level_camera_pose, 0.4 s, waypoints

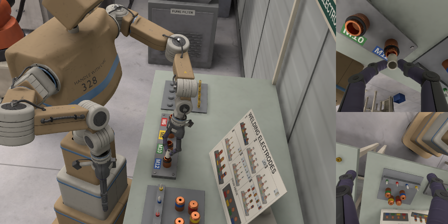R -168 970 723, 0 100 0, -12 0 99, 126, tips 0 -74 146, 0 74 147. L 45 1139 1047, -20 97 -16, 60 0 -80, 15, tips 0 17 146, 0 -14 146. Base. Camera 1245, 2 66 75, 100 -4 0
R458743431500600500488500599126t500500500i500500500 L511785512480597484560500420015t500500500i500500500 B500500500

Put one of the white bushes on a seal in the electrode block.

L511785512480597485560500420000t500491497i500512496
